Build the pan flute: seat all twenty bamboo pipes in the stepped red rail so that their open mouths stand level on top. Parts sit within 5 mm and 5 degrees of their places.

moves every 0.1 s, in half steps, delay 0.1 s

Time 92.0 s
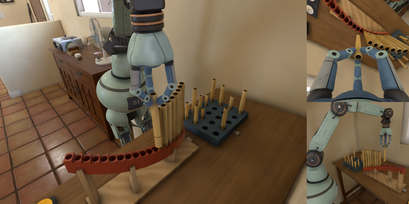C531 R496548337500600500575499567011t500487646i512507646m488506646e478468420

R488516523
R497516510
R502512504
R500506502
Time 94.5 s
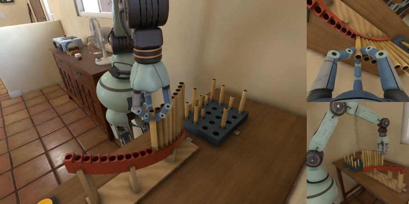C531 R496564341498600500575501567011t500487646i513507646m488507646e479469419

hold
R500504500500500502500
hold
hold
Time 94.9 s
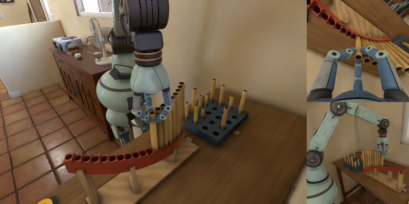C531 R496565341498600500575502567011t500487646i513507646m488507646e480469419

R500502500t500511494i483492490m517493491
R500500500t500504498i494497497m506498497
R500498500t500499500i501500500m499500500
R500496500t500497500i502501500m497502500
R500486500t500495500i504502500m496502500
R500472500t500488500i509505500m491505500
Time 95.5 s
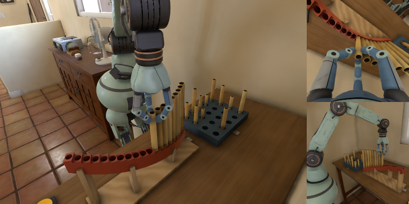C531 R496565341498600500575502567017t500485646i515508646m486509646e480469419

R503460506t500490500i508505500
R509456515i505503500
R521460534t500498500
R535470556
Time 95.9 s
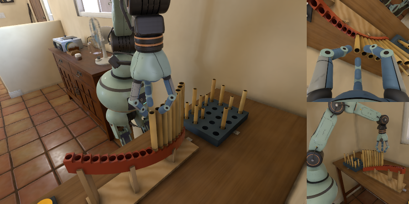C531 R498556343498600500575502567035t500474646i522513646m478513646e479465425

R547480577
R555490590500502498500
R557496592
R557498594500502498500
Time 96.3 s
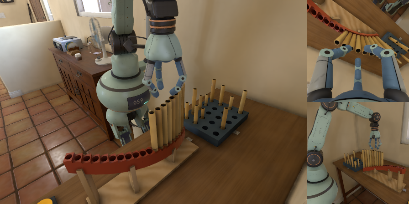C531 R508553360498600499575502566036t500474646i522513646m478513646e480459438

R557500594
R557502594502504498500
R557506594
R557510592
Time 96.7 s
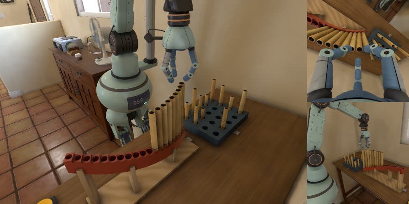C531 R520553381499600499576501564036t500474646i522513646m477513646e479455449

R557522590500502498500
R554536586
R551550577502502498500
R549562573502502498500
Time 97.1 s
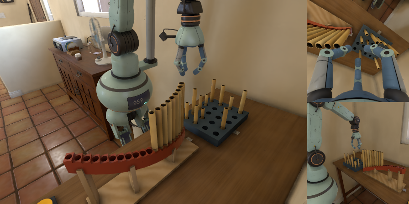C531 R532559400499600499577501564036t500474646i522513646m477513646e479454454

R542566562
R533562550500502498500
R522556536
R514546523
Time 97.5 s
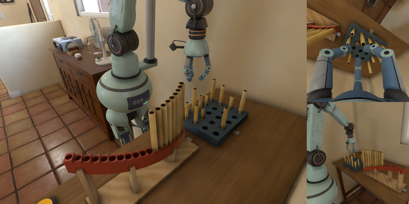C531 R541573413500600499578501562036t500474646i522513646m477513646e486456452

R507534511
R502522502
R500510500
hold
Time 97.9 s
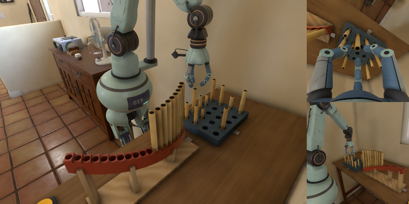C531 R542579415500600499578500562036t500474646i522513646m477513646e489457450

hold
hold
R500510500
R500522500
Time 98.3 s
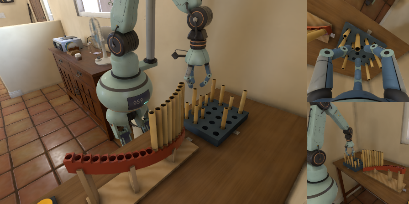C531 R542580415500600499578500562036t500474646i522513646m477513646e489457450

R500534498
R500540500
R500534500
R500522500
